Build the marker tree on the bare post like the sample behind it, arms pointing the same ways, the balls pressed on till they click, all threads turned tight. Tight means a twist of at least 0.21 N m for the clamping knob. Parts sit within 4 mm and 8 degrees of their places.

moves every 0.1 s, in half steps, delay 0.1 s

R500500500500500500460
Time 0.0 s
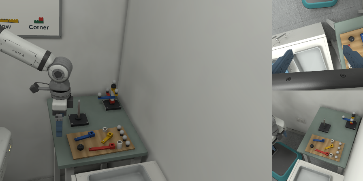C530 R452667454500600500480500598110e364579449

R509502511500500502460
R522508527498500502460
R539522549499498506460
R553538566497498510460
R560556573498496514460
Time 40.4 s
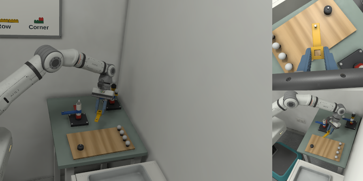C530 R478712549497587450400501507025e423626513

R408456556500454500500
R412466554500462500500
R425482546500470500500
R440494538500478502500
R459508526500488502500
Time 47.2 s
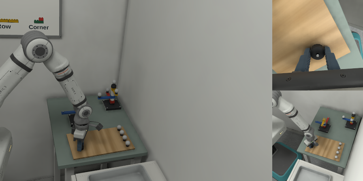C530 R464741509500600500492500400030e423603483

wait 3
R500478500500498500500
R499454504500496500500
R492428519502490500500
R487414538500484500500
R482410563500478500500
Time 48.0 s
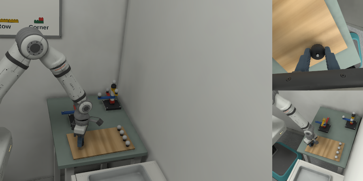C530 R464733510500600500496500400030e418599481

R477416584500472500500
R472426596500466500500
R469434603500464500500
R468442607500464500500
R466446609500466502500
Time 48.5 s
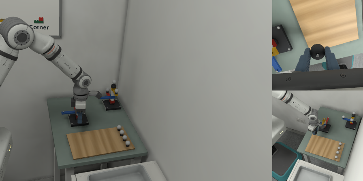C530 R457712531501600499522499402030e405593484

R468454607502468502500
R469462603502472502500
R473472588500478500500
R477480574500484500500
R483490555502490500500
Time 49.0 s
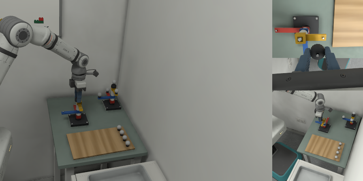C530 R449701558500600499547499412030e401596494

R489498536
R494502519500498500500
hold
hold
hold
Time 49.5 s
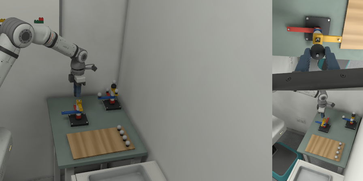C530 R446700566500600500551500414030e400598498

R508512503
R515524508
R515528508
R511524505
R504518501
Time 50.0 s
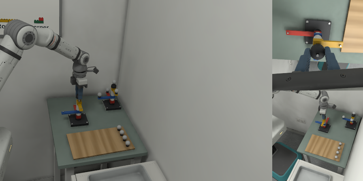C530 R449705568500600500551500414030e402601501

R502518500
R500516500
R500512500
R500506500
hold
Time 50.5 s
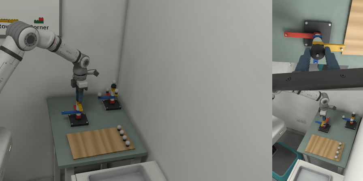C530 R449708568500600500551500414030e404602502

hold
R500504500502548500500
R500504500502596500500
R500504500500620500500
R500504500500622500500
R500504500500622500500
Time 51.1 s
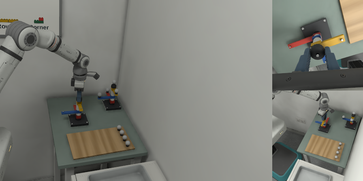C530 R449708568500600500501500400030e404602502

R500504500500622500500
R500504500500624500500
R500504500500624500500
R500504500500622500500
R500504500500622500500
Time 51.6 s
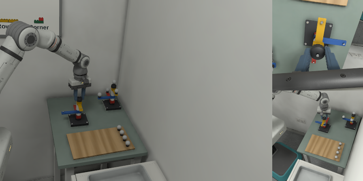C530 R449708568500600500412500452030e404602502

R500504500500624498500
R500504500500624498500
R500504500500622500500
R498504500500622500500
R498504500500624500500
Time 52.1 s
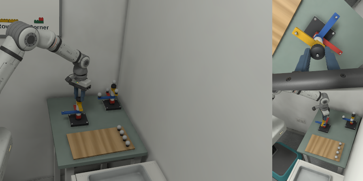C530 R449708568500600500416500554030e404602502

R498504500500624500500
R498504500500622500500
R498504500500622500500
R498504500500622500500
R498504500498624500500
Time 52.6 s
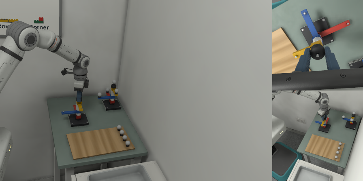C530 R449708568500600501507499600030e404602502

R498504500498624500500
R498504500498622500500
R498502500500622500500
R498502500500622500500
R498502500500624500500
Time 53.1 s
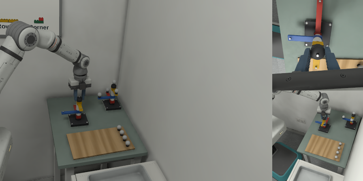C530 R449708568500600500591500541030e404602502

R498502500500616500500
R498502502500576500500
hold
hold
hold
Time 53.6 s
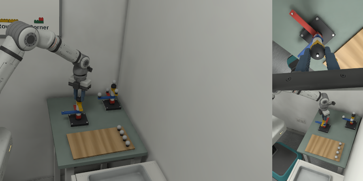C530 R449708568500600500594500466030e404602502

R500502500500500500512
hold
hold
hold
hold
hold
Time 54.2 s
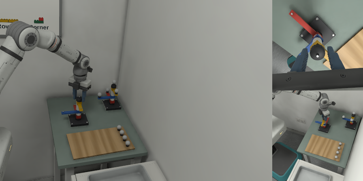C530 R449709568500600500594500466042e404602502

R500500502500476500500
R500500500500432500500
R498500500500396500500
R500498500500384500500
R500498500500382500500
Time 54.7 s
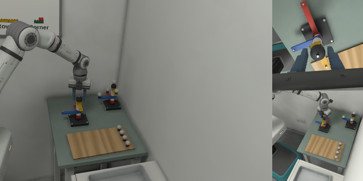C530 R449709568500600500599500517042e404602502

R500500500500382500500
R500500500498382500500
R500500500498382500500
R500500500500382502500
R500500498500382502500
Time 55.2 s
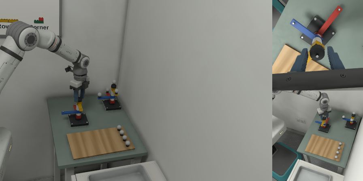C530 R449709568500600500534500594042e404603502

R500498498500382500500
R498498500500380500500
R498498500500380500500
R500500500500382500500
R500500500500382500500
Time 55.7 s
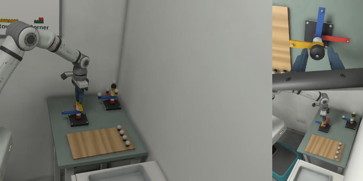C530 R449709568500600500435500576042e404602502

R500500500500382500500
R500500500500382500500
R500500500500382500500
R500498500498382500500
R500498500498382500500
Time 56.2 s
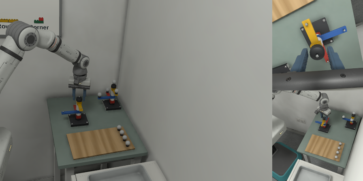C530 R449709568500600500402500482042e404602502

R500500500500382500500
R500500500500382502500
R500498500500382502500
R500500500500382500500
R500500498500406500500
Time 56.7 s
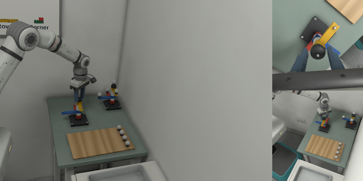C530 R449708568500600500466500406042e404603502

R500500498500450500500
hold
R500500500
hold
R500498500500502500460
R500500500500500500460
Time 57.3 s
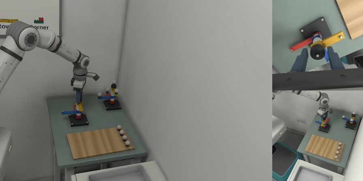C530 R449708568500600500498500400042e404602502

R500500500500500500460
R500500500500500500465
hold
hold
R500500500500526500500
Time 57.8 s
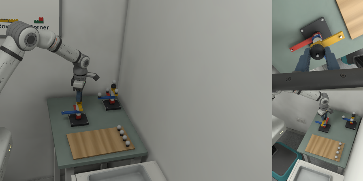C530 R449708568500600500498500400031e404602502

R500500500500570500500
R500500500500604500500
R500500500500616498500
R500500500500618498500
R500500500500618500500
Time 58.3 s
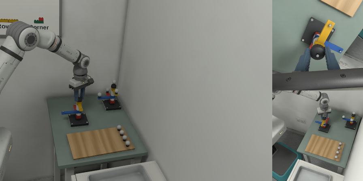C530 R449709568500600500432500427031e404602502

R500498500500618500500
R500498500500618498500
R500498500500618498500
R500498500500620498500
R500498500500620498500
